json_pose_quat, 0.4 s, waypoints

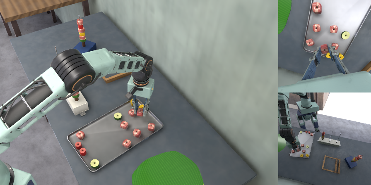R 569 -301 72, 0 0 -100, -1 100 0, 28. Base. Camera -187 -550 1042, 65 22 -73, 33 -95 1
{"arm": {"position": [0.569, -0.301, 0.072], "rotation": [0.002, 0.004, -1.000, -0.001], "gripper": 0.028}, "base": [0.000, 0.000, 0.000]}

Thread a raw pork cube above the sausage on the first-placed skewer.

{"arm": {"position": [0.570, -0.231, 0.141], "rotation": [0.004, -0.091, -0.996, -0.001], "gripper": 0.024}}
